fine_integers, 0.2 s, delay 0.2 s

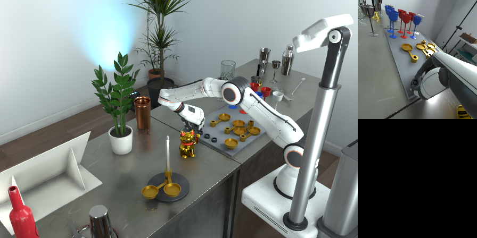R 736 -21 30, 23 -19 -95, -60 -80 2, 13, tips 22 41 177, 22 88 178, 9 62 103, -14 57 92, -30 55 83. Base. Camera -532 1072 1115, 67 -52 -53, -61 -79 0
73586,-2065,3010,28458,-9470,4282,1287,2187,4056,17669,2218,8782,17773,904,6166,10335,-1367,5680,9223,-3038,5549,8316,0,0,0

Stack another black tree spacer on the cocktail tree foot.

73512,-2142,3748,28427,-9441,4233,0,2375,6304,16984,2512,6763,17169,910,6167,9634,-1362,5671,8635,-2892,5654,7735,-9,-2,0
